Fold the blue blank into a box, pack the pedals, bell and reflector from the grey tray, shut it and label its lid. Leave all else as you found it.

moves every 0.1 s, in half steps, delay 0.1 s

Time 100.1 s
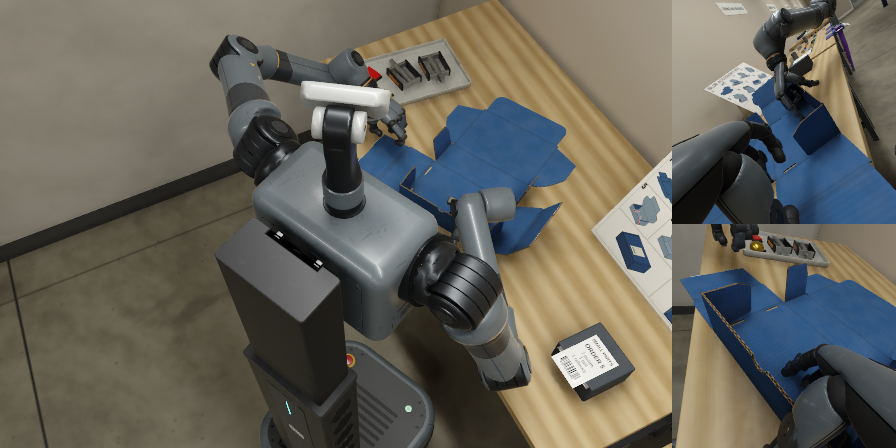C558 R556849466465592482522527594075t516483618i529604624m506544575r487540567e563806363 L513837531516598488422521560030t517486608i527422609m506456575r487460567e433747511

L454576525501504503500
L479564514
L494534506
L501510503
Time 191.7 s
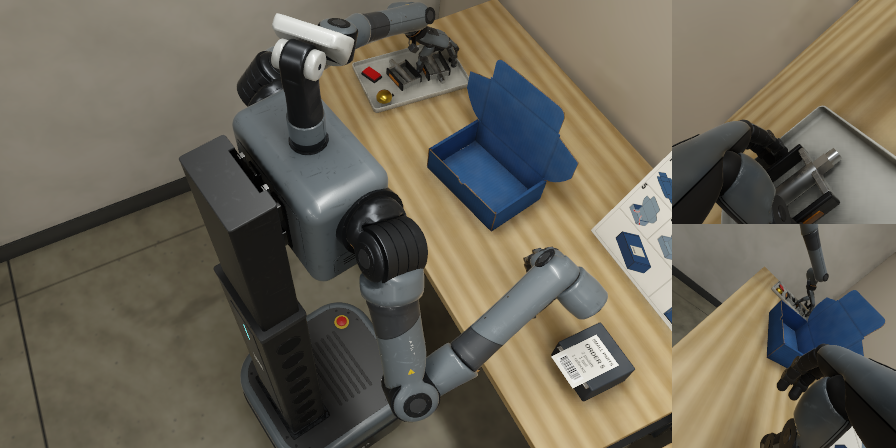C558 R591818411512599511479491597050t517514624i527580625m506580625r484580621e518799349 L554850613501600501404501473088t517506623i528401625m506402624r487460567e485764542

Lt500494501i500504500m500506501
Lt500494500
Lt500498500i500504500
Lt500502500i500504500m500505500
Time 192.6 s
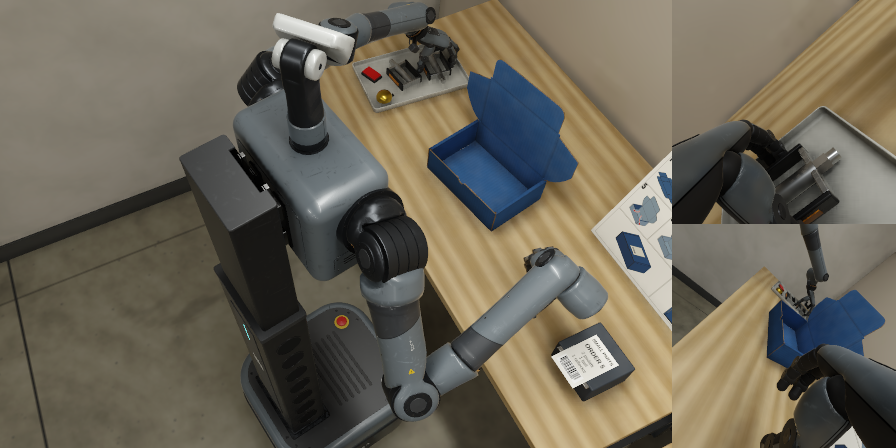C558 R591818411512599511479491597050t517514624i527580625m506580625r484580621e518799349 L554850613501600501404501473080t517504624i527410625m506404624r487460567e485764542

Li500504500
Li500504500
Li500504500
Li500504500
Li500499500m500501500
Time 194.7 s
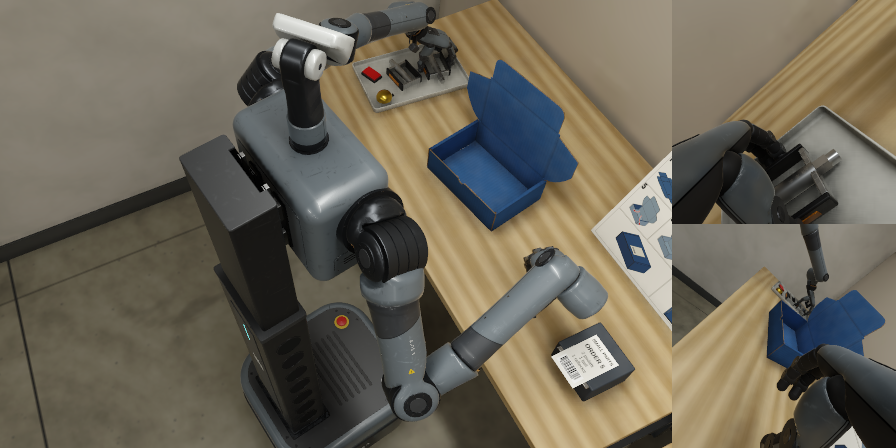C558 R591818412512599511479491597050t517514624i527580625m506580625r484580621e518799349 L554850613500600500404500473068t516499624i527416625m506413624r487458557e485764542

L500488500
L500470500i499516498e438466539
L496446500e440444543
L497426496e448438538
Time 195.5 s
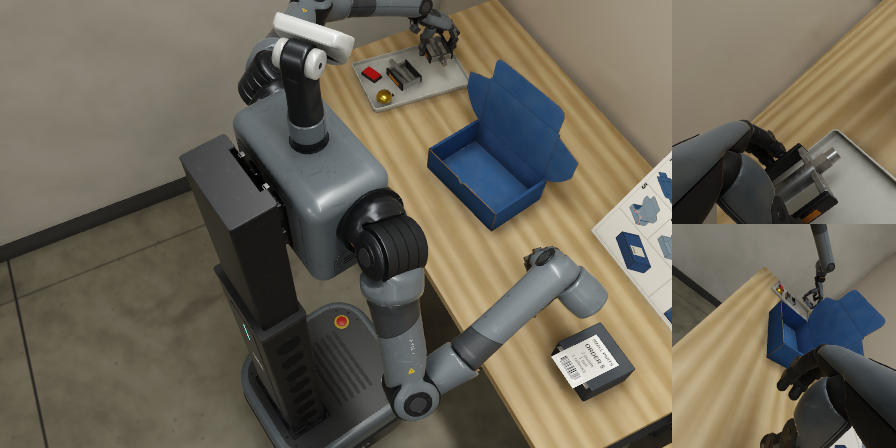C558 R591818412512599511479492597050t517514624i527580625m506580625r484580621e518799349 L553831613500600500404500473067t516498624i527416624m506414625r486457556e469749553

hold
hold
L485490456500514500500
L469484410500528500500
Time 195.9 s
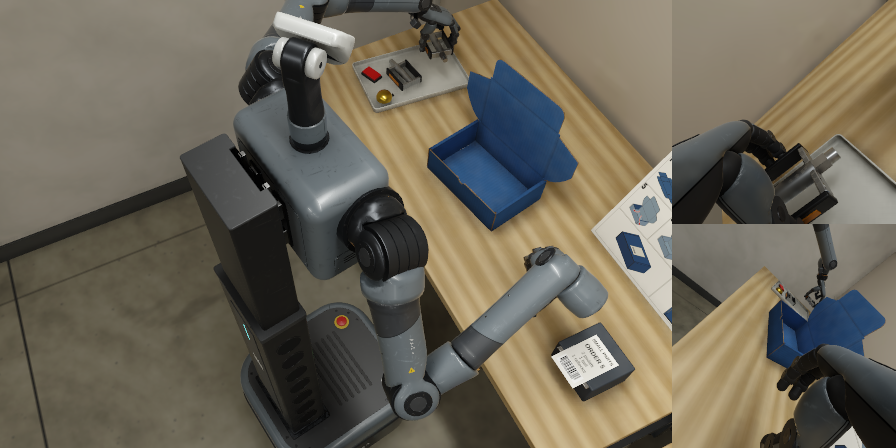C558 R591818412512599511479492597050t517514624i527580625m506580625r484580621e518799349 L554829613500600500404500473067t516498624i527416624m506414625r486457556e468748553

L459480391500534500500e415450511
L460480390498536499500e427458504
L466482391498536499500e440462502
L473486390500538500500
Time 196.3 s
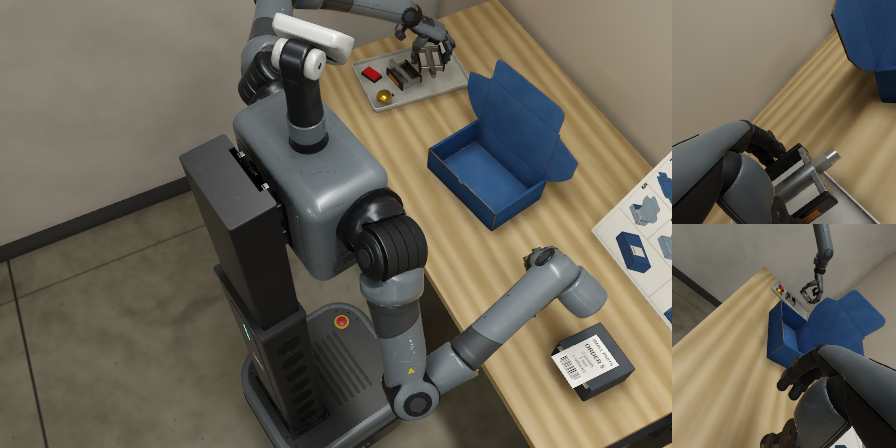C558 R591818412512599511479492597050t517514624i527580625m506580625r484580621e518799349 L546826592500600500400500495067t516498624i527416624m506414625r486457556e452739556

L483486393500540500500
L491490395498540499500
L504492400498540499500
L514496403499538502500
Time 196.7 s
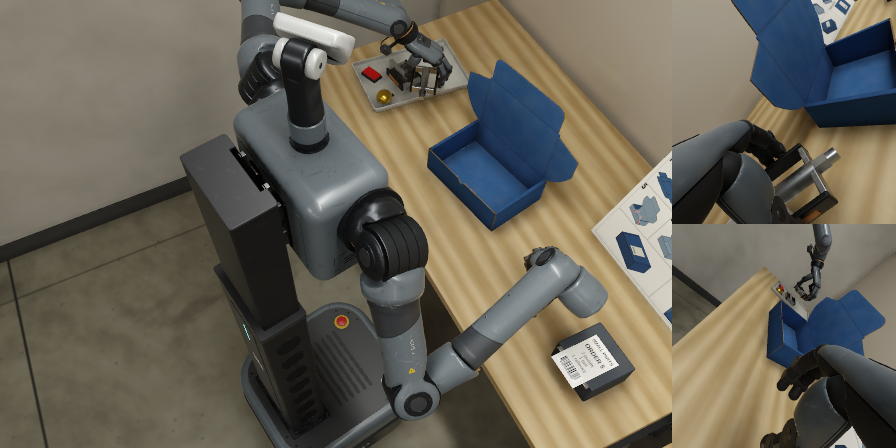C558 R591818412512599511479492597050t517514624i527580625m506580625r484580621e518799349 L542824570501600500403500523067t516498624i527416624m506414625r486457556e444734555

L526498405499538502500t504482501
L538498405498536499500e540510506
L548498403498532499500
L556498405500528500500
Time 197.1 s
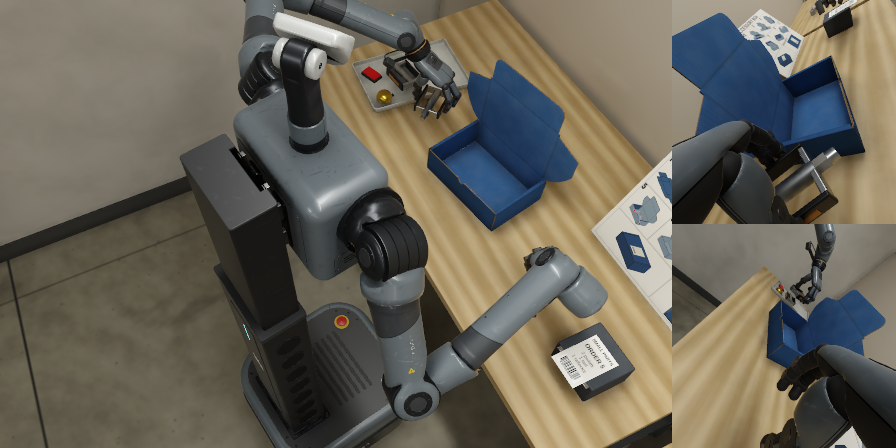C558 R591818412512599511479492597050t517514624i527580625m506580625r484580621e518799349 L547824549500600500413500549067t518499624i527416624m506414625r486457556e449736556

L562498406500526500500
L567500409500522500500t501481500
L571500411498520499500e582520487
L572500414498520499500e590518480
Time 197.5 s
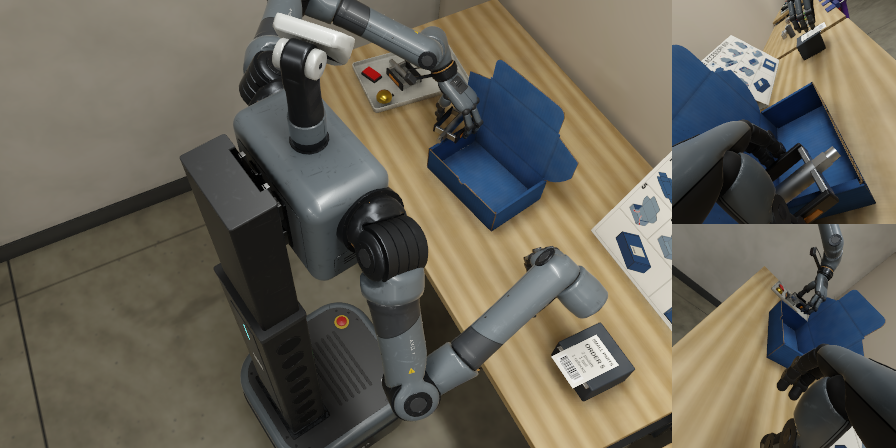C558 R591818412512599511479492597050t517514624i527580625m506580625r484580621e518799349 L560824529500600500424500565067t518499624i527416624m506414625r486457556e463741555

L573498415500520500500
L573500412501518498500
L573498412501518498500
L567498418498518499500e581518455
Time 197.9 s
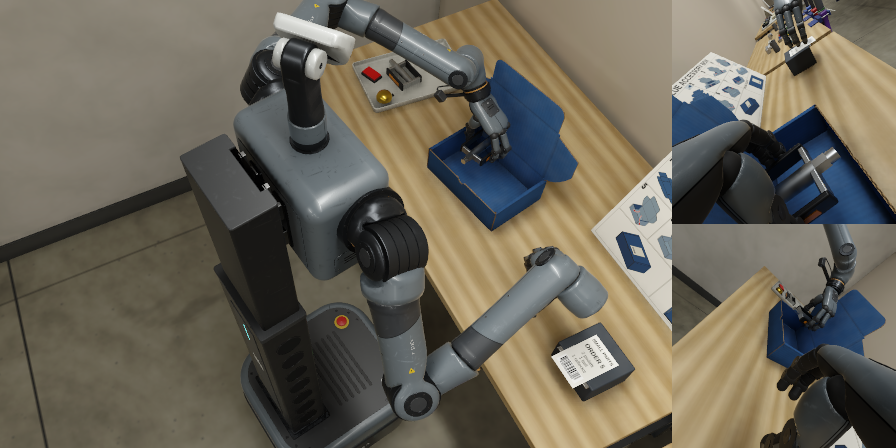C558 R591818412512599511479492597050t517514624i527580625m506580625r484580621e518799349 L576824510500600500434500575067t517499624i527416624m506414625r486457556e482746550

L543498450498512499500
L514500483
L499498502501500498500
hold
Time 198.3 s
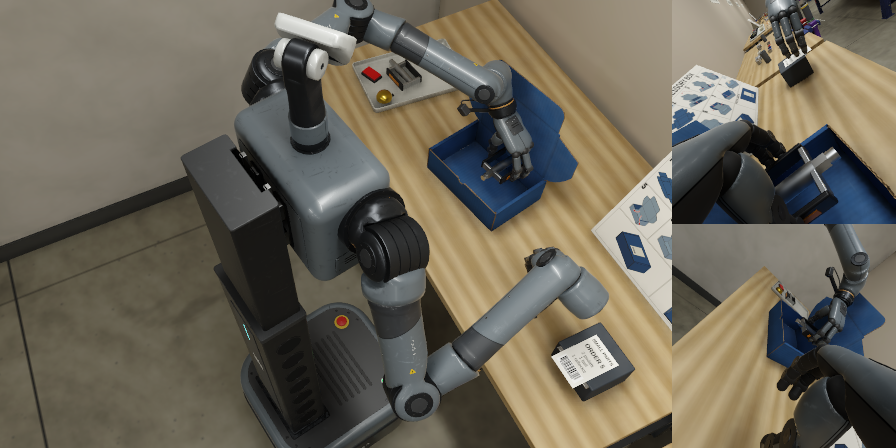C558 R592818411512599511479491597050t517514624i527580625m506580625r484580621e517799349 L586825498499600500441500581067t517498624i527416624m506414625r486457556e493748543

L496504503
L497538501
L496572500501500498500
L496584500
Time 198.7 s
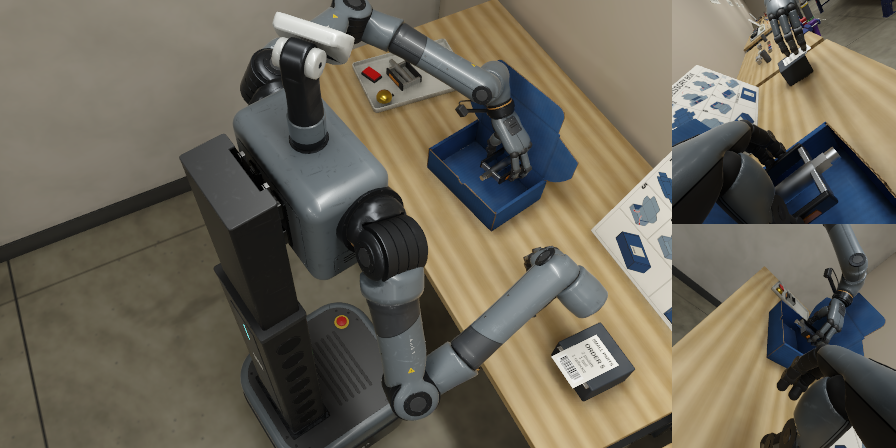C558 R591818412512599511479492597050t517514624i527580625m506580625r484580621e517799349 L585827499500600500441500581067t517498624i527416624m506414625r486457556e493750543

L499574502
L499562502e510530482
L500550500
L501536498
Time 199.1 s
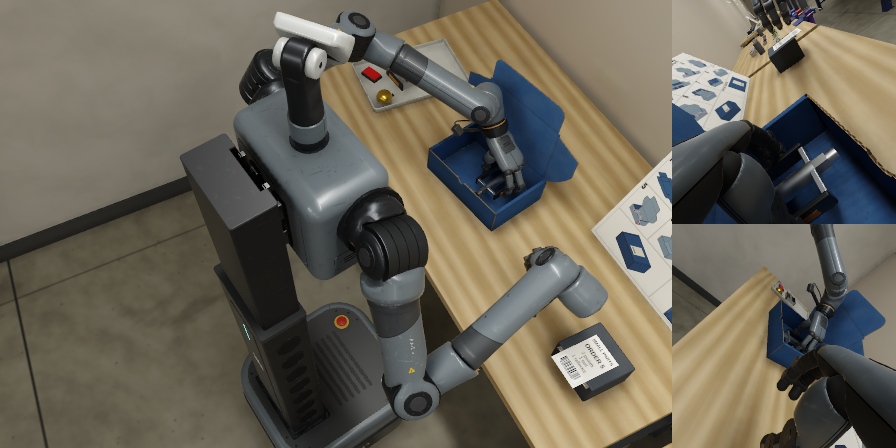C558 R591818412512599511479492597050t517514624i527580625m506580625r484580621e518799349 L585844499501600500441500581067t517498624i527416624m506414625r486457556e494759539

L501526498500498500500
L500512500
L497504501
hold
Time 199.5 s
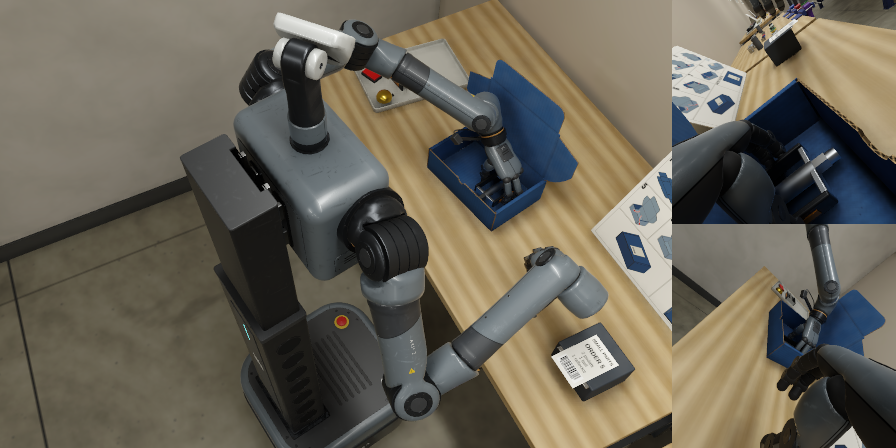C558 R591818412512599511479492597050t517514624i527580625m506580625r484580621e518799349 L585850499500600500441500581067t517498624i527416624m506414625r486457556e495762536

hold
Lt501486500i499512499
L501500498t500495500i500504500m500501500
Lt500501500i500499500m500499500
L501498498500502500500m500498500
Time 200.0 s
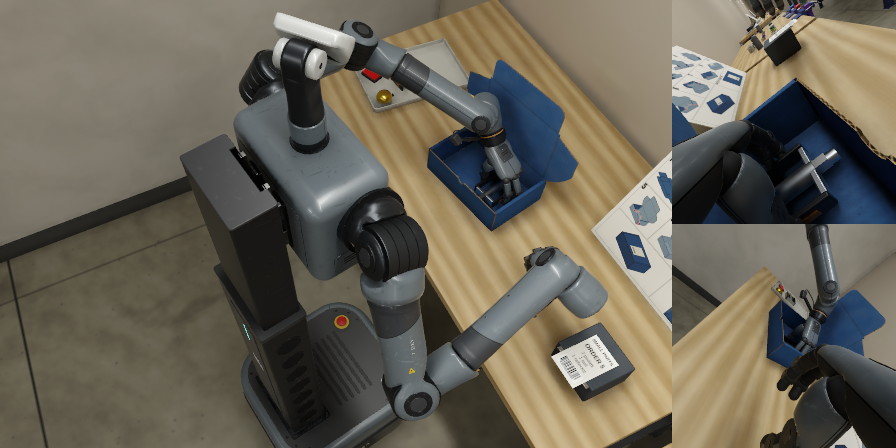C558 R591818412512599511479492597050t517514624i527580625m506580625r484580621e518799349 L585850499501600500441500581068t517499624i527415624m506414625r486457556e495763536

L501498498t500501500i500498500m500497500
L501494498t500502500i500498500m500497500
L500476500t500504500i500496500m500496500
L500452500
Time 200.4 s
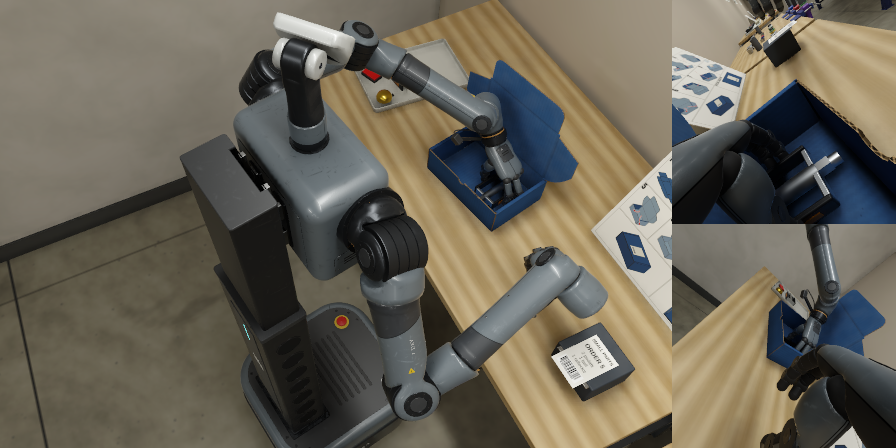C558 R591818412512599511479492597050t517514624i527580625m506580625r484580621e518799349 L585849499500600500441500581073t517502624i527413624m506411625r486457556e495762536

L499432502t500501500i501493500m500494500r500501505
L499420502t500499500m500496500e494450524
L499416502t500497500r500501505
L500418500r500501506
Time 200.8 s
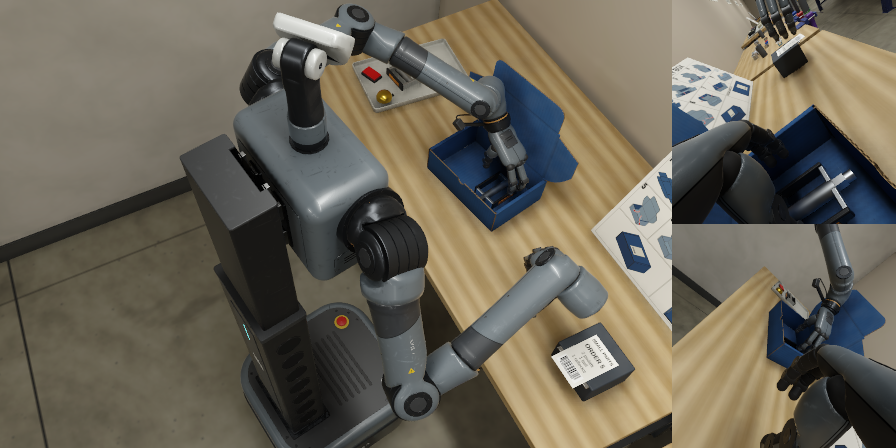C558 R591818412512599511479492597050t517514624i527580625m506580625r484580621e518799349 L585834499501600500441500581081t517503624i528406625m506405625r487458560e494755541

L498450499
L500482500r500501504
Lr500500502
hold
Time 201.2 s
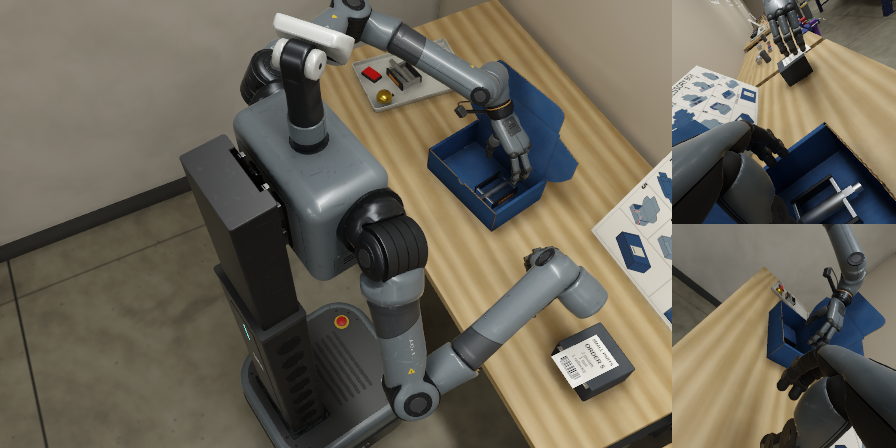C558 R591818412512599511479492597050t517514624i527580625m506580625r484580621e518799349 L585825499501600500441500581080t517501624i528405625m506405625r487460566e492749543

L494500506t500503500i500497500m500497500r500500501
L469498536501492503500t500504500i500496500m500496500
L442498569501482503500m500496500e433478539
L427498585500478500500e414472545
